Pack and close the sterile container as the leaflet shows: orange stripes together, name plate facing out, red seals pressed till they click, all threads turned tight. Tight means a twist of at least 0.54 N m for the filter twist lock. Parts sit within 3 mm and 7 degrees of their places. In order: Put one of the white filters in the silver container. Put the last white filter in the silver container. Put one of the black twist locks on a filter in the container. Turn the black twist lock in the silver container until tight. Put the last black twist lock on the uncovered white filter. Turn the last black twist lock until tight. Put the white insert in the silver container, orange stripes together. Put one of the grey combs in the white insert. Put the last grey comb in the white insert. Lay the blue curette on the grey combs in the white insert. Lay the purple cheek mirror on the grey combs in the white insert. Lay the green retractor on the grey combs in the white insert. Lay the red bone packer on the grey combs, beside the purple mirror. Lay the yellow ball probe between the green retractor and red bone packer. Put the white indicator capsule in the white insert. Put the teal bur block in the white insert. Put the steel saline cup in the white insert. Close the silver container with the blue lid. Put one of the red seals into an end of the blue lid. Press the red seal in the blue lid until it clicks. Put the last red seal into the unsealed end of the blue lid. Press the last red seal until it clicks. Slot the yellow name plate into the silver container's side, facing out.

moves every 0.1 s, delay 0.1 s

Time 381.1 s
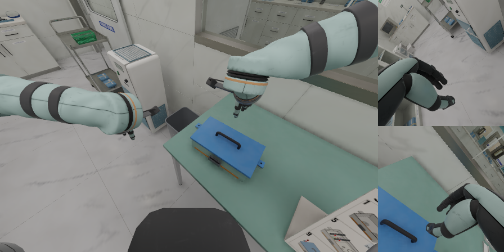C552 R542573324501600501572499569015t513520604i513559605m505536563e586495280 L449589311500600500576500435023t512479605i518443605m504443605e394533290 E500544

R500486499t500503499i501494499m500500499
Rt500501500i500499500m499500500
Rt500503499i500497499m500500499
Rt499500500i499502500m500500501
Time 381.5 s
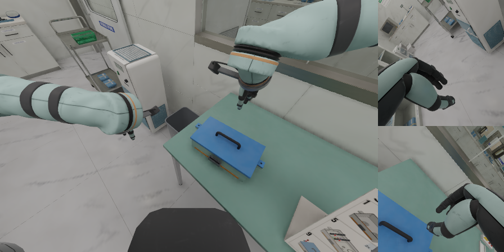C552 R542566324500600500572500569012t513521604i513555605m505536562e587492276 L449589311500600500576500435023t512479605i518443605m504443605e394533290 E500544

hold
Rt500499501
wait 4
B497497500
B491490500
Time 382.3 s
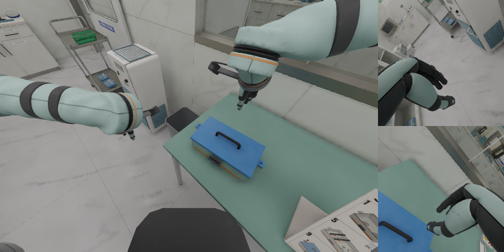C552 R542566324500600500572500569013t513521605i513557605m505536563e587492276 L449589311500600500576500435023t512479605i518443605m504443605e394533290 E500544

B484483500
B478477500
B472471500
B467466500
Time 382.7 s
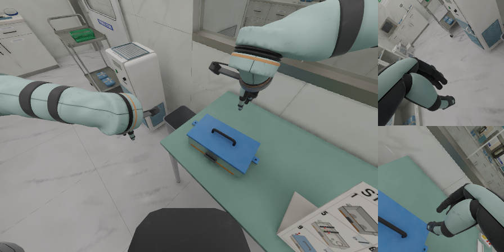C552 R543566323500600500572500569013t513521605i513557605m505536563e588492274 L449589310500600500576499435023t512479605i518443605m504443605e396532289 E500544

B463462500
B460458500
R501499500 B457455500
B455453499
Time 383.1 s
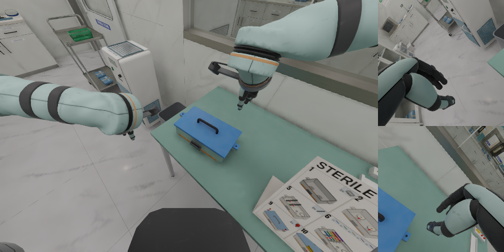C552 R542566323500600500572500569013t513521605i513557605m505536563e587492276 L449589311500600500576500435023t512479605i518443605m504443605e395533290 E500544

B453451499
B453451500
B454452500
B456453500
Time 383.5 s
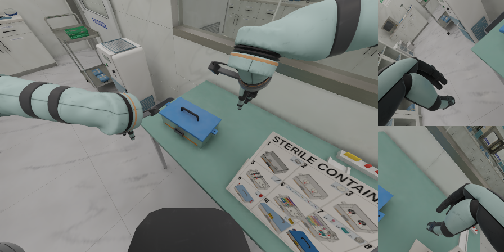C552 R542566324500600500572500569013t513521605i513557605m505536563e587492276 L449588311500600500576500435023t512479605i518443605m504443605e394533290 E500544

B459456500
B462460500
B466465500
B471470500
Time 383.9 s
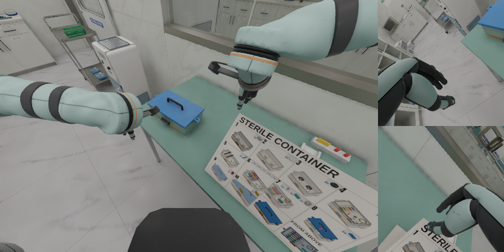C552 R542566324500600500572500569013t513521605i513557605m505536563e586492277 L448588311500600500576500435023t512479605i518443605m504443605e393533290 E500544

B476475500
B482481500
B489488500
B495495500
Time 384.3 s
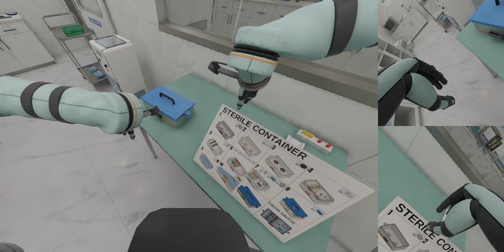C552 R542566324500600500572500569013t513521605i513557605m505536563e586492278 L448588312500600500576500435023t512479605i518443605m504443605e393533291 E500544

hold
hold
hold
hold
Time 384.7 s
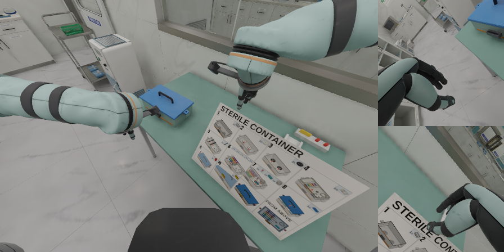C552 R542566324500600500572500569013t513521605i513557605m505536563e587492276 L449589311500600499576500435023t512479605i518443605m504443605e394533290 E500544

hold
hold
hold
hold
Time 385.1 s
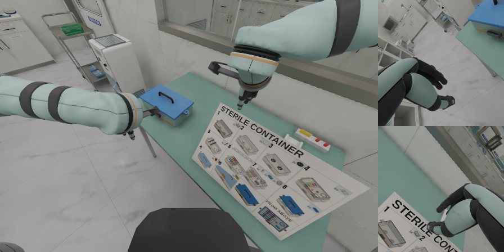C552 R542566324500600500572500569013t513521605i513557605m505536563e587492277 L449588311500600500576500435023t512479605i518443605m504443605e394533290 E500544

hold
R509501506500501500500
R520505514500502500500
R531509522500504500500
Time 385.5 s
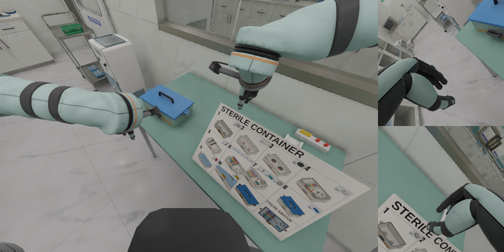C552 R544566325500600500573500568013t513521605i513557605m505536563e588493276 L449589311500600500576500435023t512479605i518443605m504443605e394533290 E500544

R539511528500505500500
R543513529501505500500
R546513527501506500500
R548513525501506500500
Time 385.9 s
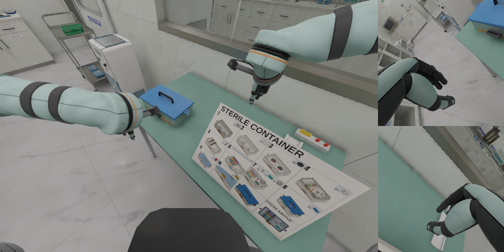C552 R560572337500600500577501563013t513521605i513557605m505536563e595499277 L449589311500600500576500435023t512479605i518443605m504443605e394533290 E500544

R549514522501506499500
R550514519501506499500
R551515516501506500500
R553515513501506500500e519522498
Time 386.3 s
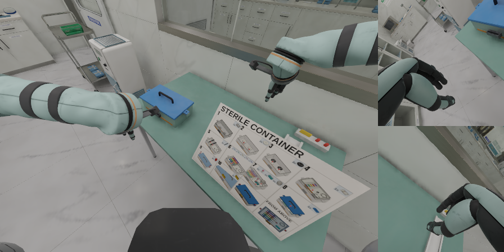C552 R581578347500600500583500556013t513521605i513557605m505536563e602506277 L449589311500600500576500435023t512479605i518443605m504443605e394533290 E500544

R554515509500506499500e518522497
R554515505500507499500
R553515502501507500500
R553514498501506500500
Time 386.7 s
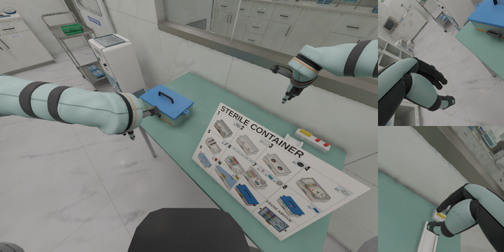C552 R605586351500600499588501547013t513521605i513557605m505536563e610514275 L449588311500600500576500435023t512479605i518443605m504443605e394533290 E500544

R554514494501506499500
R553514490501506499500e515518491
R552514487500506500500e515519490
R551514484500506500500e512515490
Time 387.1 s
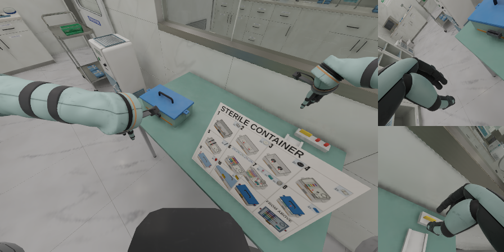C552 R629593349500600500592500539013t513521605i513557605m505536563e617521270 L449588311500600500576500435023t512479605i518443605m504443605e394533290 E500544

R550515481501506499500e510512491
R548516479501506499500
R545520478500505499500
R539528479500504499500
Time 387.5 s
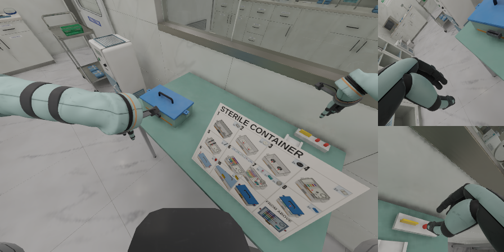C552 R652601342499600500595501530013t513521605i513557605m505536563e621527265 L448589311500600500576500435023t512479605i518443605m504443605e394533290 E500544

R530536482501504500500
R516542489
R504544496
R500536498500500499500
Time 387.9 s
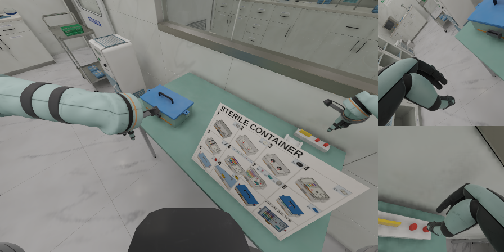C552 R665617335499600500597501525013t513521605i513557605m505536563e623536266 L448589311500600500576500435023t512479605i518443605m504443605e393533290 E500544

R499525499
R498511499
hold
hold
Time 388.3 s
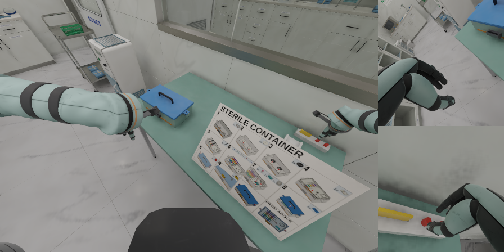C552 R665630334500600500597500525013t513521605i513557605m505536563e622543270 L448589311500600500576500435023t512479605i518443605m504443605e394533290 E500544

hold
R499498499
hold
hold
R498497499
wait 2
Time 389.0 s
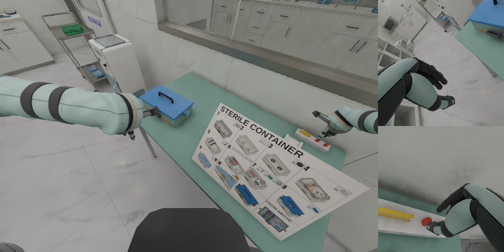C552 R665630334500600500597500525013t513521605i513557605m505536563e622543270 L448589311500600500576500435023t512479605i518443605m504443605e394533290 E500544

hold
R498504499
R498510499500501500500
R499511499
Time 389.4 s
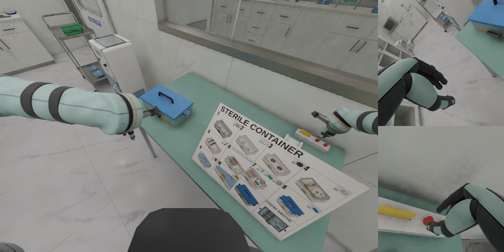C552 R665632334500600500597500525013t513521605i513557605m505536563e622543270 L448589311500600500576500435023t512479605i518443605m504443605e394533290 E500544

R499508499
R499506498
R498505499
R498502499
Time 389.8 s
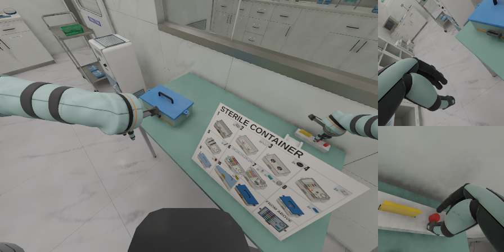C552 R665636334500600500597500524013t513521605i513557605m505536563e621547272 L448589311500600500576500435023t512479605i518443605m504443605e394533290 E500544

hold
hold
Rt500506500i500496501
hold
Rt500506500i501495500
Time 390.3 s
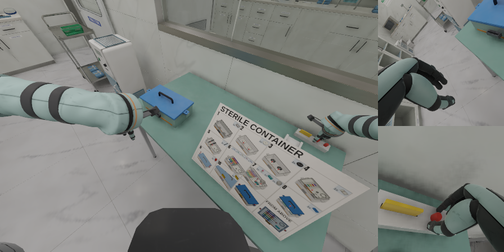C552 R665637334500600500597500524009t513524605i513556606m505536563e621548272 L448589311500600500576500435023t512479605i518443605m504443605e394533290 E500544

R499499499t500506500i501492500
Rt500505500i501493500
Rt500503499i500496499m500500499
Rt500504498i500496497m500500498
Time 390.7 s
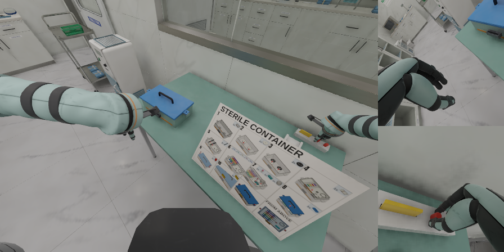C552 R665636335500600500597500524004t513528605i513552607m505536563e621548272 L449589311500600500576500435023t512479605i518443605m504443605e394533290 E500544

Rm500500497
Ri501496499
Rm500500498
hold
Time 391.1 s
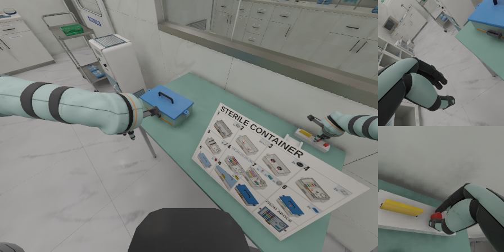C552 R665637334500600500597500524004t513528604i513552605m505537560e621548272 L449589311500600500576500435023t512479605i518443605m504443605e394533290 E500544

hold
R499487499
R499473499
R499459499
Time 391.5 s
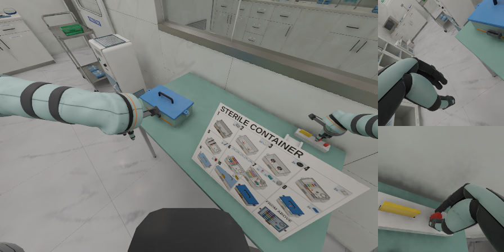C552 R665633334500600500597500524004t513528604i513552606m505537559e621546271 L448589311500600500576500435023t512479605i518443605m504443605e394533290 E500544

R499449499
R498445499
R495445502499499500500
R482455513499497500500e495480500
